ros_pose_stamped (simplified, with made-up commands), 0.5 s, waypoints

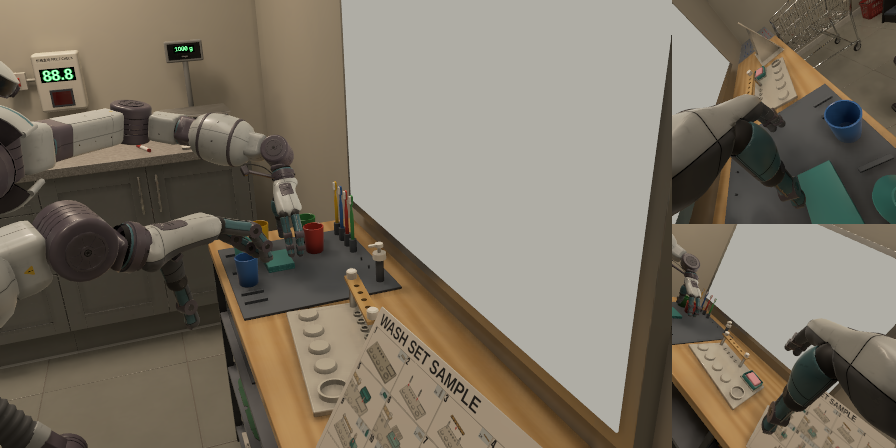R 568 -373 349, 39 25 -88, 75 46 47, 119, tips 21 -14 152, 30 130 154, 6 130 154. L 716 354 105, 1 1 -100, -17 98 0, 118, tips 21 12 152, 33 -126 155, 9 -128 155. Base. Camera 613 -1239 762, 14 92 -36, 98 -17 -5
right_pose: {position: {x: 0.5679, y: -0.3729, z: 0.3486}, orientation: {x: 0.473, y: 0.848, z: 0.212, w: 0.113}}
right_gripper: {position: 0.1190}
right_thumb: {thumb_x: 0.0213, thumb_y: -0.0136, thumb_z: 0.1519}
right_index: {index_x: 0.0299, index_y: 0.1296, index_z: 0.1536}
right_middle: {middle_x: 0.0058, middle_y: 0.1303, middle_z: 0.1545}
left_pose: {position: {x: 0.7162, y: 0.3545, z: 0.1047}, orientation: {x: -0.088, y: 0.996, z: 0.002, w: 0.006}}
left_gripper: {position: 0.1182}
left_thumb: {thumb_x: 0.0212, thumb_y: 0.0118, thumb_z: 0.1525}
left_index: {index_x: 0.0333, index_y: -0.1259, index_z: 0.1548}
left_middle: {middle_x: 0.0094, middle_y: -0.1279, middle_z: 0.1548}
base: {forward: 0.0000, left: 0.0000, turn_left: 0.000}

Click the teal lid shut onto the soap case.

right_pose: {position: {x: 0.5680, y: -0.3730, z: 0.3487}, orientation: {x: 0.473, y: 0.848, z: 0.212, w: 0.113}}
right_thumb: {thumb_x: 0.0212, thumb_y: -0.0135, thumb_z: 0.1519}
right_index: {index_x: 0.0300, index_y: 0.1295, index_z: 0.1536}
right_middle: {middle_x: 0.0057, middle_y: 0.1302, middle_z: 0.1545}
left_pose: {position: {x: 0.7062, y: 0.4362, z: 0.0778}, orientation: {x: -0.072, y: 0.997, z: 0.003, w: 0.000}}
left_gripper: {position: 0.1190}
left_thumb: {thumb_x: 0.0213, thumb_y: 0.0127, thumb_z: 0.1522}
left_index: {index_x: 0.0339, index_y: -0.1282, index_z: 0.1540}
left_middle: {middle_x: 0.0093, middle_y: -0.1285, middle_z: 0.1548}
